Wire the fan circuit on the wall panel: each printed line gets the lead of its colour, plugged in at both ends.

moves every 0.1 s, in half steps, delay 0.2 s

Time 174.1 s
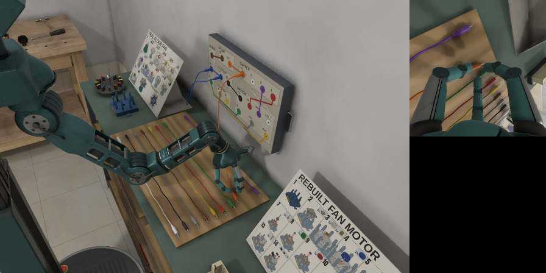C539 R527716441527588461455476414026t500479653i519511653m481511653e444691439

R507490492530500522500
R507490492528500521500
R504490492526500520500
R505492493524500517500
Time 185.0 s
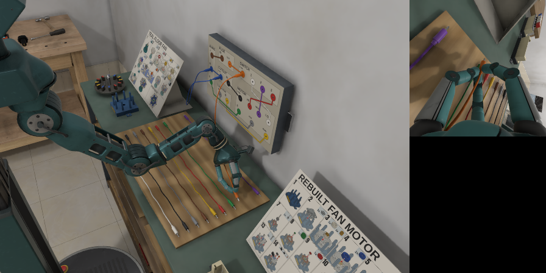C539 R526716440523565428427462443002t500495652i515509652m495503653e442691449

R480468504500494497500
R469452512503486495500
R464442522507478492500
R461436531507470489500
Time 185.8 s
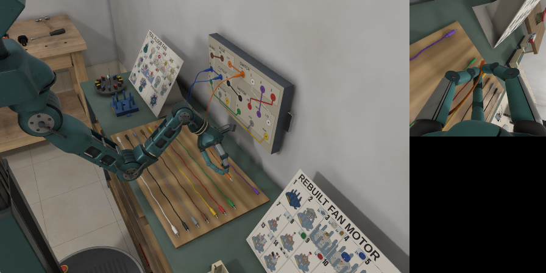C539 R516698448546566440441472424003t500495652i515509652m495503654e434697448

R465438549508464488500
R466438550508464488500
R466438550508464488500
R469438551508466488500
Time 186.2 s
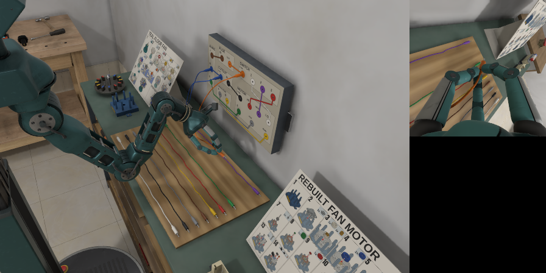C539 R509684459565564459462482410003t500495652i515509652m494503654e431698449

R470440552508466488500
R472440554510464487500
R472440554510464487500
R474440554508464488500
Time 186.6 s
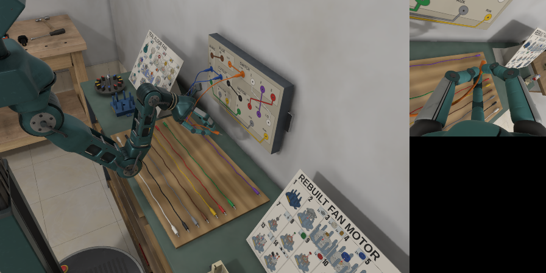C539 R503671471579559482485490402002t500496652i515509652m495503653e432697452

R478440556508464488500
R481442559508464488500
R484442559508464488500
R488442561508464488500
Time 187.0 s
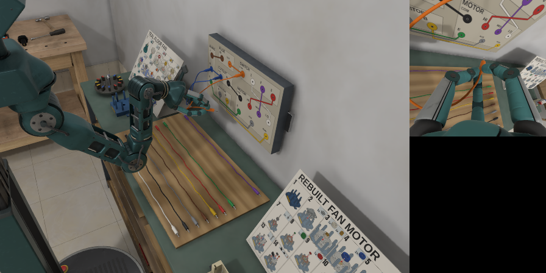C539 R498658484586551507511496401002t500496652i515509652m495503653e437693455

R494444562510462487500
R503448564510462487500
R512452565508464488500
R525460562507468489500
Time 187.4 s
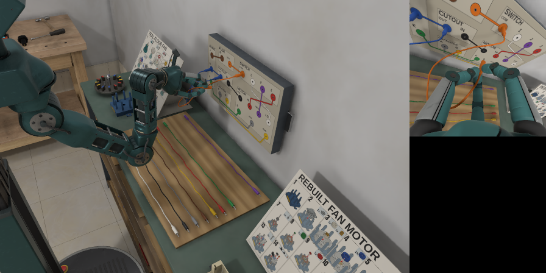C539 R496646498585542533536499407003t500495652i515509652m495503654e442687457

R534472552507474492500
R537484539505484493500
R531492529505492496500
R517498515
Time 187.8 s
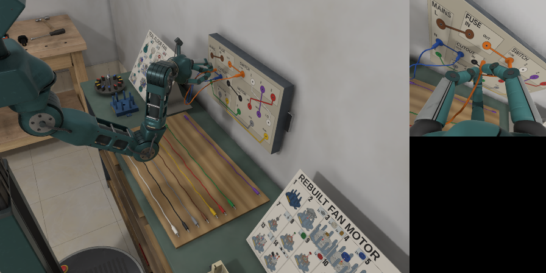C539 R502638510579534552555500416002t500496652i515509652m495503653e448682457

hold
hold
hold
hold
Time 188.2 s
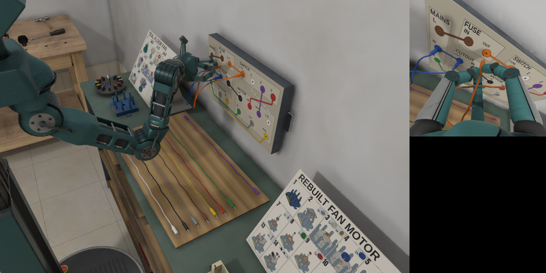C539 R505638513578533554557501418002t500496652i515509652m495503654e449680457

hold
hold
R500500500
hold
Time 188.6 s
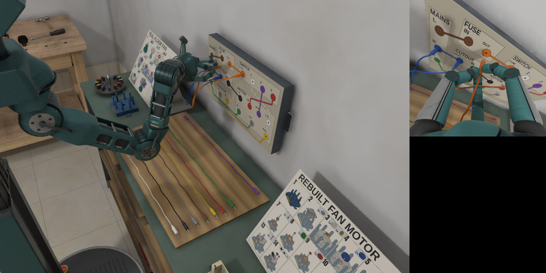C539 R505638513578532554557501418003t500496652i515509652m494503654e449680457

hold
R513498510498504501500
R525496518498508501500
R525496518
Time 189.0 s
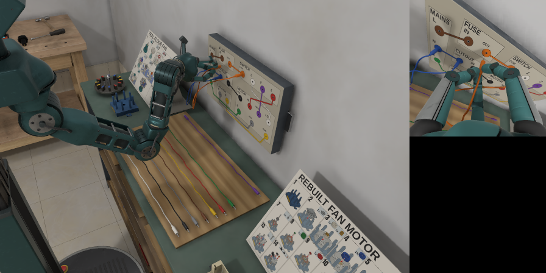C539 R506638513578533553556501417002t500496652i515509652m495503653e449680457

R517500512
R512502506500502500500
R510504502
R508502504
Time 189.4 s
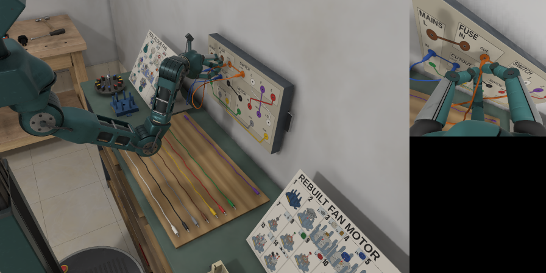C539 R511637516580533551554500416002t500496652i515509652m495503654e450678459

R509500505
hold
R505500503
hold
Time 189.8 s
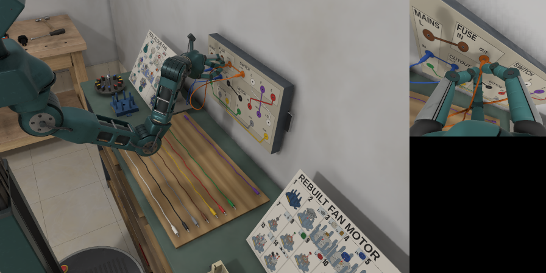C539 R512637517580533550553500415002t500496652i515509652m495503653e450678460

R504500502
hold
hold
hold
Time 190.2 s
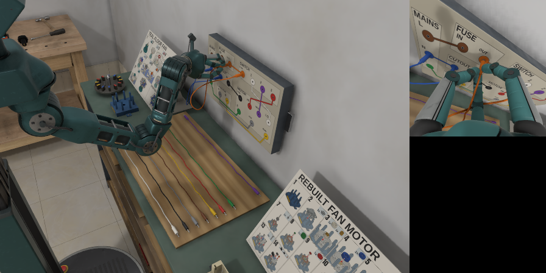C539 R512637517580533550553500415002t500496652i515509652m494503654e450677460

hold
hold
hold
hold
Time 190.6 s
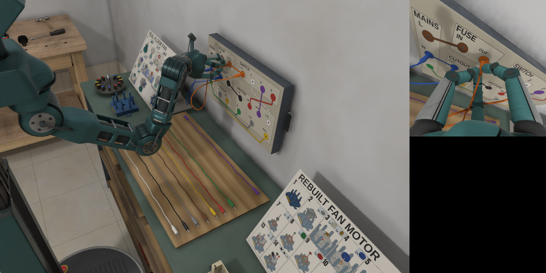C539 R512637517580533550553500415002t500496652i515509652m494503654e450677460

hold
R508502504t500513493i485491492m520488486
R512504506t500521487i475486483m529483476
R515504509t500525482i470483477m534480468
R516504510
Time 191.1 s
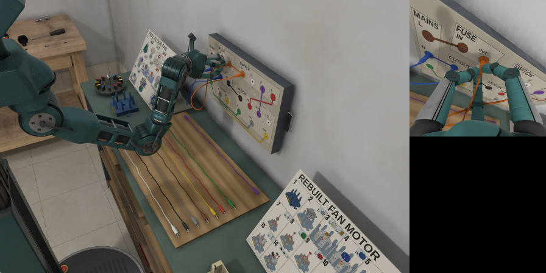C539 R513637517580533550553500415002t500496652i515509652m495503654e450677460

R520504512t500525482
R524506514m535480467
R524506514
R527506514
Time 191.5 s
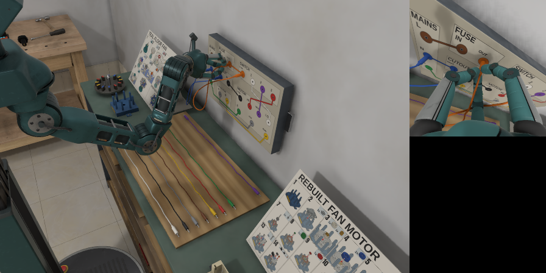C539 R514637518580533550553500415001t500496651i514508651m494504654e450677460

R528506516
R529508517
hold
hold
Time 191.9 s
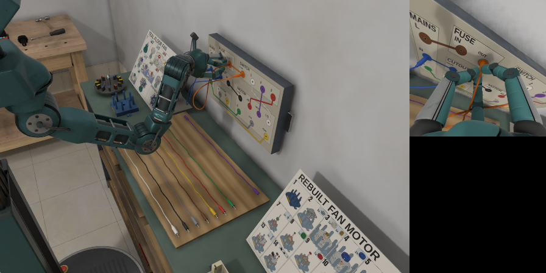C539 R514637518580533550553500415001t500497651i514508650m494504654e451676460

hold
hold
R515506506
R502504499
R497504497
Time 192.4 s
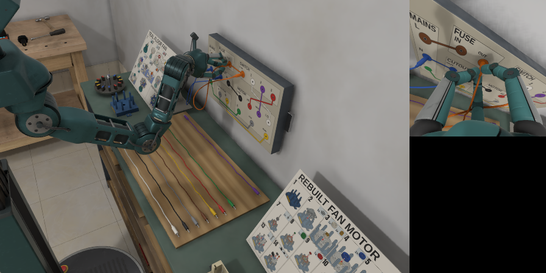C539 R514637518580533550553500415001t500497651i514508650m494504654e451676460

R496502495
hold
hold
hold
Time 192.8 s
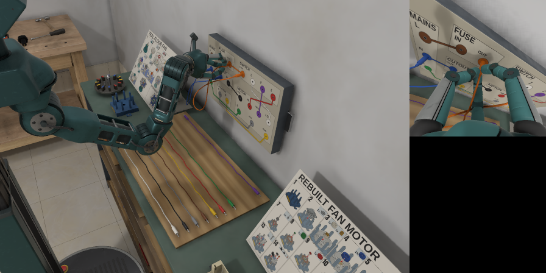C539 R514637518580533550553500415001t500496651i514508650m494504654e450677460

hold
Rt500522484i474485481m532481471
Rt500509493i483490491m518490485
Rt500493499i496498499m499501496
Rt500487501i501500502m492505499
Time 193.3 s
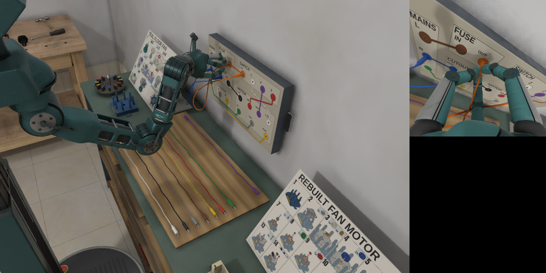C539 R514637518580533550553500415001t500496651i514508650m494504654e450677460

Rm490506500
Rt500492502i500500501m491505501
R500502500m497502501
hold
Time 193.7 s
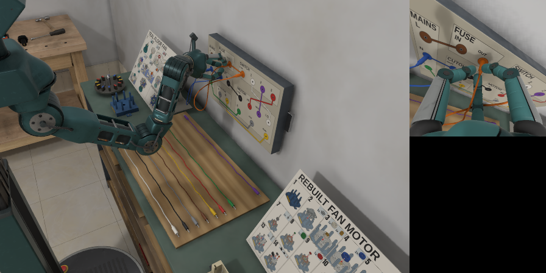C539 R514637518580533550553500415015t500485652i516509653m488507652e450677460

Ri498499500
R499502498m501499500
R492502496
R485502491i497498499
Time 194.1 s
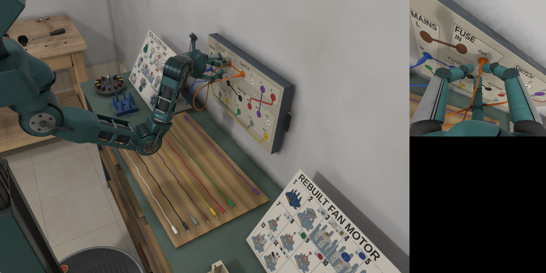C539 R514637518580533550553500415019t500483652i516509653m485509653e450677460

R475500485
R461498477i497498498
R454502468498502501500
R450508458498506504500i500500499
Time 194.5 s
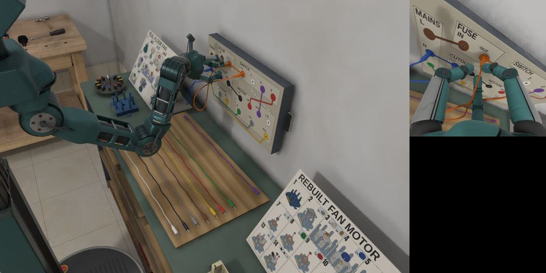C539 R510638516580533550553500415018t500483652i515508653m485509653e449678459

R459518443498512510500i501501500
R473532429497520518500
R493544421495526522500
R508552421493528523500
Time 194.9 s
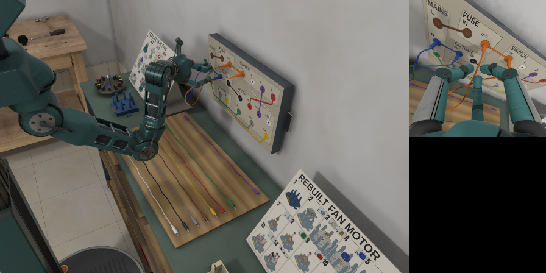C539 R501640507581536546549501413017t500483652i513508652m485509653e447682457

R518554424493530523500
R525556426495530522500
R532556428495530522500
R536556430493530523500
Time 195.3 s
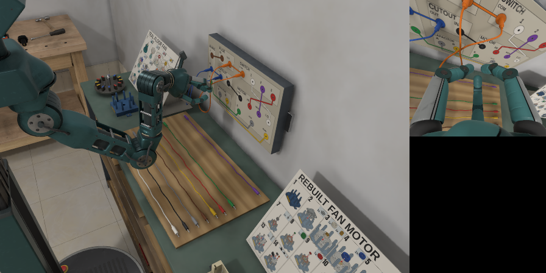C539 R501650490581551529531505405017t500483652i514508652m485509653e446686451

R540556432493528523500
R541558433493528523500
R542558435494528521500
R544558436494530521500
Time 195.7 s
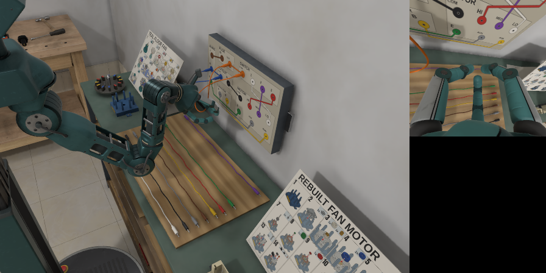C539 R507663474575565510509505401017t500483652i514508652m485509653e446689445

R545558438495530522500
R546558439495528522500
R549560440494528521500
R550560441492528522500
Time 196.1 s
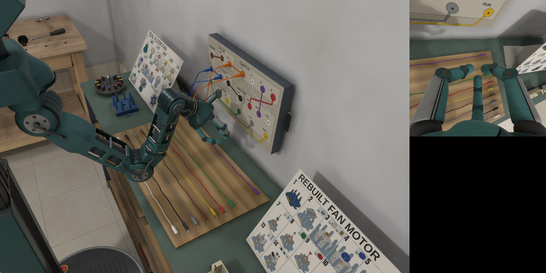C539 R516675460564577492488501401017t500483652i514508652m485509653e446689440

R552560443495528522500
R553562444495530522500
R552566447494528521500
R553564452494528521500
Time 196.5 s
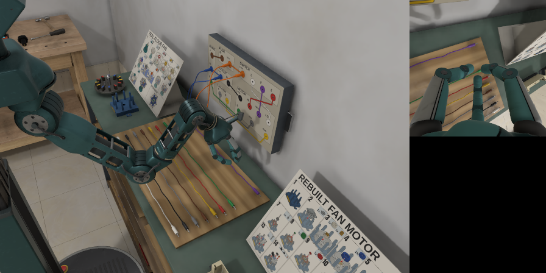C539 R526688447547585478468493406017t500483652i514508652m485509653e449687436

R550562460495524519500
R544558469496520514500
R536550481498514510500
R528538493498508504500
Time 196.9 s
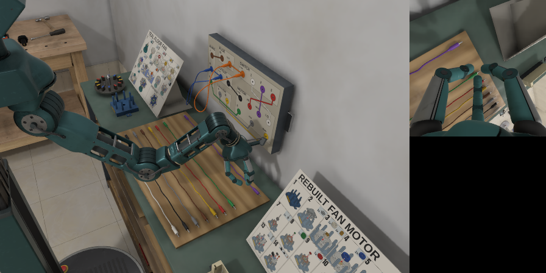C539 R536702436527590467452483414017t500483652i514508652m485509653e455681434

R518524501
hold
hold
hold
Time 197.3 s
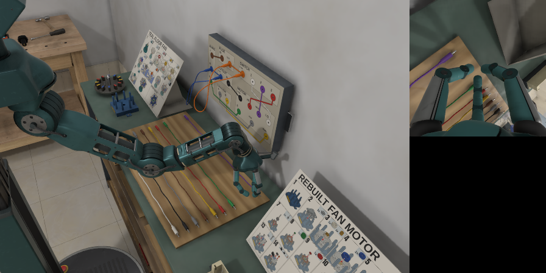C539 R541711433519591464446479418017t500483652i514508652m485509653e458676434

hold
hold
Rt500484500i495497501m506497500
Rt500478503
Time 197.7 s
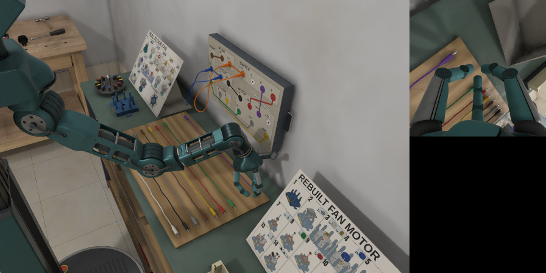C539 R542711433520591464446479418017t500483652i514508652m485509653e458677434

Rt500471504
Rt500471501
Rt500471499
Rt500475498
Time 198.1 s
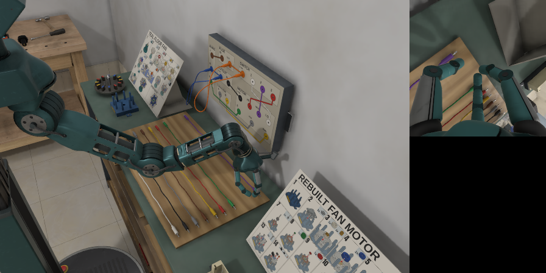C539 R542711433520591464446479418027t500456656i509505653m490506653e458677434

Rt500484499
Rt500488499
Rt500489498
Rt500490498
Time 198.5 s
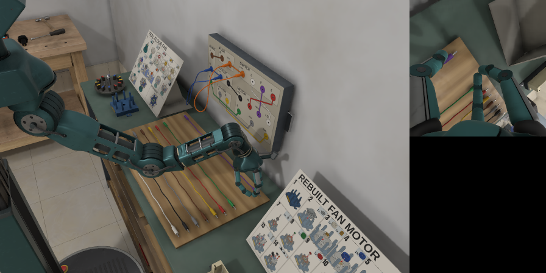C539 R542711433520591464446479418046t500427654i509505653m491505653e458677434

hold
hold
R500512500501500502500
R498524501
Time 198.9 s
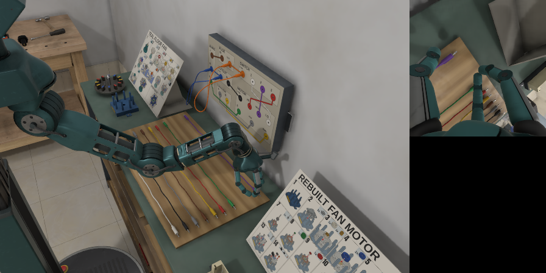C539 R542711433520591464446479418053t500416652i509505653m491505653e458677434

R498530501
R498528501
R498524501
R497516500
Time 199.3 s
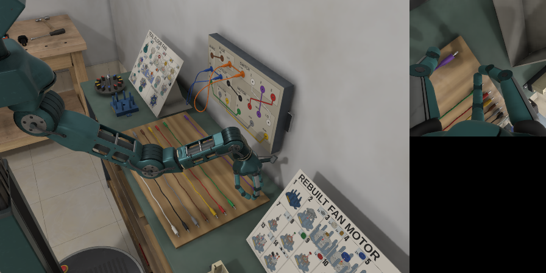C539 R541716433520591464447479418053t500416652i509505653m491505653e458678434

R485508491
R472502484
R465500479
R465500479
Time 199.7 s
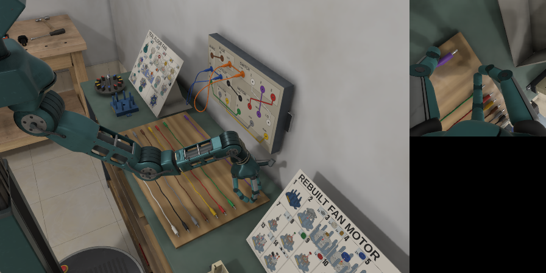C539 R539719432520591464447479418053t500416652i509505653m491505653e456680433

R465500479
R465500479t500499500
R465500479
R465502479t500498500
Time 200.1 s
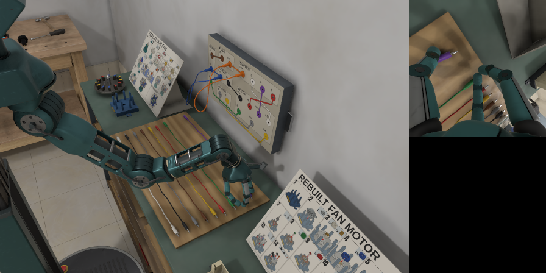C539 R532719428520591465447480418053t500416652i509505653m491505653e450686431

R467500478t500495498
R468500480
R480500488t500499499
R492498496
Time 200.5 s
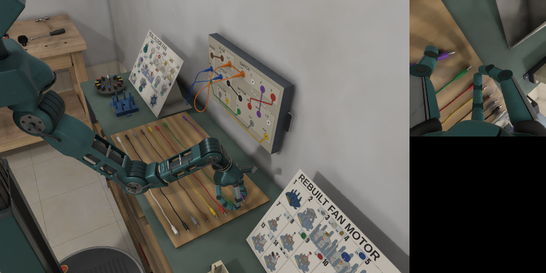C539 R525719424520591464447480418056t500411651i509505653m491505653e445692429

R501482502t500504502
R505468503t500504502
R504472502t500504502
hold
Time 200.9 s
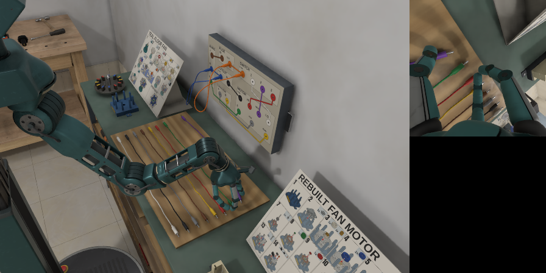C539 R523716423520591464447480418056t500412651i509505653m491505653e444693428

R500498500
Rt500501500
R498498501t500511500i503501500m497501500
R487488503t500518500
R472478507503498500500t500521500
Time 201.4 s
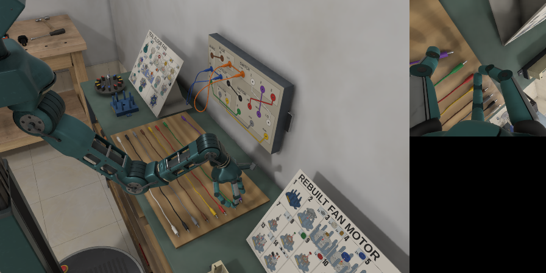C539 R523714423520591464447479418054t500416653i509505653m491505653e446691428

R459474526506492501500t500519500
R449476549507484502500t500517500
R444482574509478505500t500514500
R441488589511476507500t500511500
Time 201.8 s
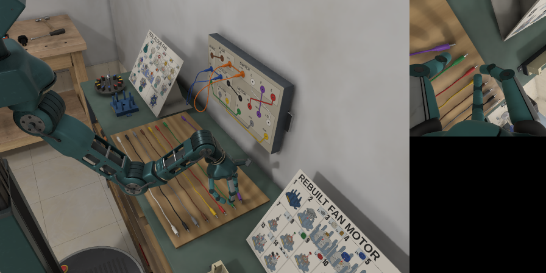C539 R518710426521592467449481416042t500439653i511507653m489507653e444693429

R443492598511476507500t500512500
R443496598511476507500t500513500
R444496597511474507500t500513499
R444498597512474508500t500513499
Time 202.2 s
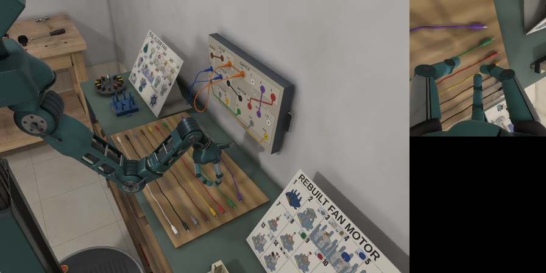C539 R507707444523595477464486408031t500455653i512507653m488507653e440695434

R444498597512476508500t500513500
R444498597512474508500t500512500
R443498598511474507500t500512500
R442498596510474510500t500504499i496498498m504498498
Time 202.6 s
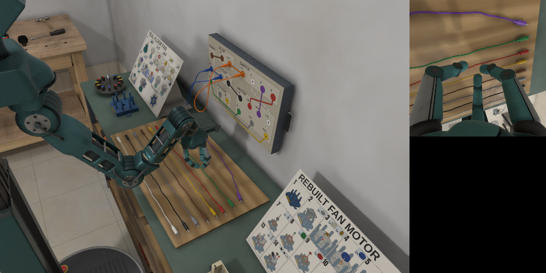C539 R496707465521597488482492402020t500472652i512507653m488507653e436697441

R443496595510476510500t500511494i485491490m515491490
R443496595510476510500t500504500i501500500m499500500
R443496595509474511500t500502501
R442496596509474511500t500499503
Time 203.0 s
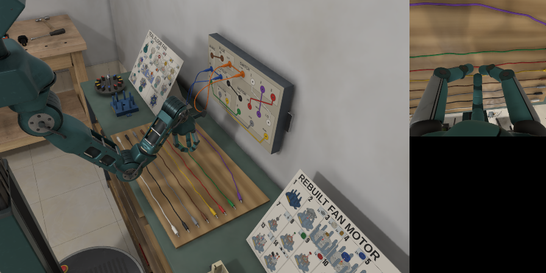C539 R484706486517599499501499400006t500483651i507504650m493504650e433697449

R442496596509474511500t500503498i495497497m505497497
R443496595509474511500t500512493i483490489m517490489
R443494595508474509500t500500501i502501501m499501501
R446496595508476509500t500497503
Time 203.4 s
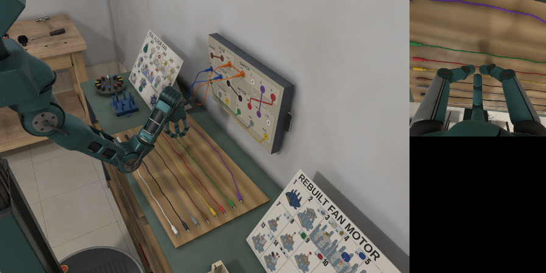C539 R472706507509599507520506402008t500486652i510506652m490506652e431695458

R448496598507476512500
R457496599507476512500
R470496594506478511500
R486498581503482507500
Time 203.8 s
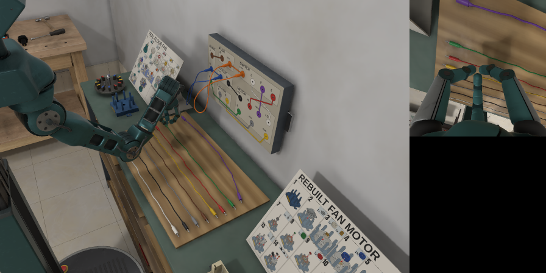C539 R461705528499599513536512408008t500487652i511506652m490506652e430690468

R501502561504490505500
R510502544
R511502520
hold
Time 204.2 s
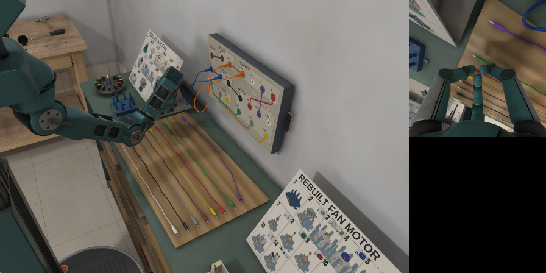C539 R457704545492599515547517413010t500487652i512507653m489506653e432682477

R502500499
hold
R500500500500498500500
hold
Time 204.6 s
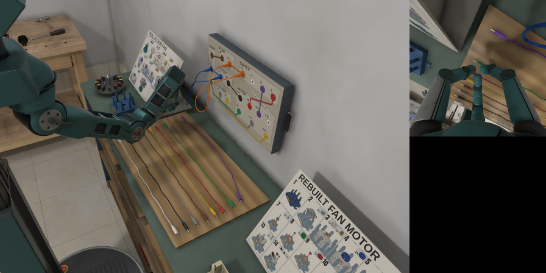C539 R458705548491598516547518414010t500487652i512507653m489506653e433680479

R500502500
R500512500e500512500
R500530500e500530500
R500544500e500544500
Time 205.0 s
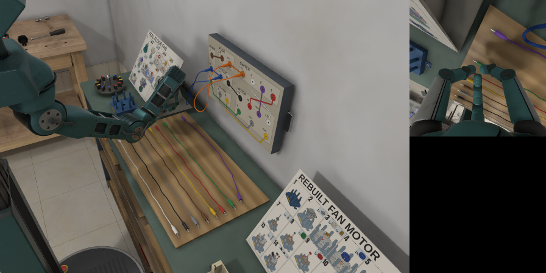C539 R458705548491598516548518414010t500487652i512507653m489506653e433680479

R500548500e500548500
R500542500e500546500
R500530500e500534500
hold
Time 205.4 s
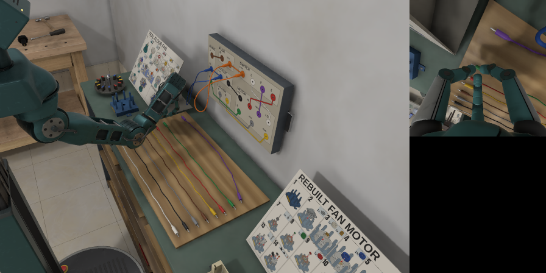C539 R458713548491598516548518414010t500487652i512507653m489506653e433688479

hold
hold
hold
hold
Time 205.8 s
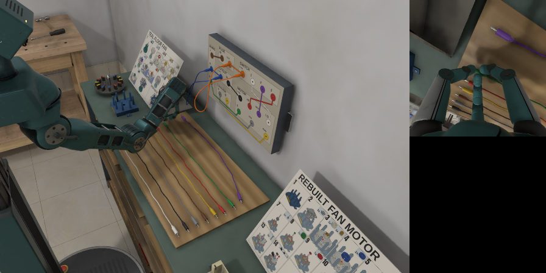C539 R458717548491598516548518414010t500487652i512507653m489506653e433692479

Rt500503500m499501500
hold
hold
hold
hold
